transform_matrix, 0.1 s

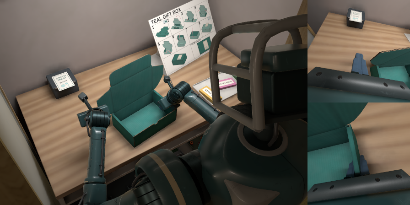R 592 -96 25, 50 10 -86, 20 -98 0, 9. L 600 234 147, 78 -4 -62, -4 -100 1, 0. Base. Camera -182 369 1000, 61 -33 -73, -47 -88 0
right matrix: 0.841 0.203 0.501 0.592 0.176 -0.979 0.101 -0.096 0.511 0.003 -0.860 0.025; gripper: 0.009
left matrix: 0.619 -0.040 0.784 0.600 -0.019 -0.999 -0.036 0.234 0.785 0.007 -0.619 0.147; gripper: 0.000
base: 0.000 0.000 0.000

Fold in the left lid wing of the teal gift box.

right matrix: 0.829 0.203 0.520 0.590 0.174 -0.979 0.105 -0.097 0.531 0.004 -0.848 0.011; gripper: 0.008
left matrix: 0.581 -0.009 0.814 0.608 -0.001 -1.000 -0.010 0.212 0.814 0.005 -0.581 0.146
